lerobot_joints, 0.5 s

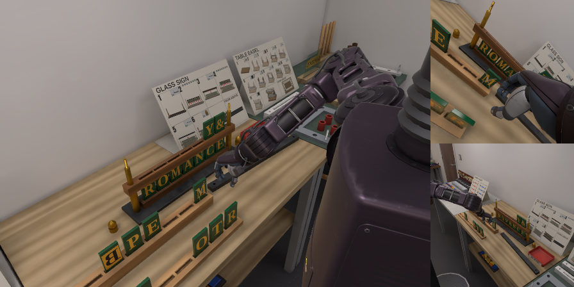R joints 57 85 -99 127 14 -56 96, 365 -338 144, 1 -1 -100, 94 -35 1, 28, tips 13 19 105, 20 60 105, 5 60 105, -8 34 55, -18 33 49. Torso joints 849. Base. Camera 142 265 729, 32 -75 -58, -92 -38 -1
{"j1.pos": 56.5, "j2.pos": 85.2, "j3.pos": -99.0, "j4.pos": 127.4, "j5.pos": 14.2, "j6.pos": -55.5, "j7.pos": 96.1, "grip.pos": 35, "thumb_x.pos": 12.8, "thumb_y.pos": 19.0, "thumb_z.pos": 104.7, "index_x.pos": 19.8, "index_y.pos": 60.0, "index_z.pos": 105.2, "middle_x.pos": 5.1, "middle_y.pos": 59.7, "middle_z.pos": 105.0, "ring_x.pos": -8.4, "ring_y.pos": 34.2, "ring_z.pos": 55.4, "little_x.pos": -18.1, "little_y.pos": 33.1, "little_z.pos": 49.5, "t1.pos": 849.1, "forward.pos": 0.0, "left.pos": 0.0, "turn_left.pos": 0.0}

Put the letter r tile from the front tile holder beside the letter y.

{"j1.pos": 55.0, "j2.pos": 78.0, "j3.pos": -107.4, "j4.pos": 131.2, "j5.pos": 3.6, "j6.pos": -64.7, "j7.pos": 107.5, "grip.pos": 35, "thumb_x.pos": 12.8, "thumb_y.pos": 18.6, "thumb_z.pos": 104.4, "index_x.pos": 20.4, "index_y.pos": 60.6, "index_z.pos": 105.0, "middle_x.pos": 5.1, "middle_y.pos": 60.1, "middle_z.pos": 105.0, "ring_x.pos": -8.4, "ring_y.pos": 34.2, "ring_z.pos": 55.4, "little_x.pos": -18.1, "little_y.pos": 33.1, "little_z.pos": 49.2, "t1.pos": 849.8, "forward.pos": -0.2, "left.pos": -0.1, "turn_left.pos": 0.0}
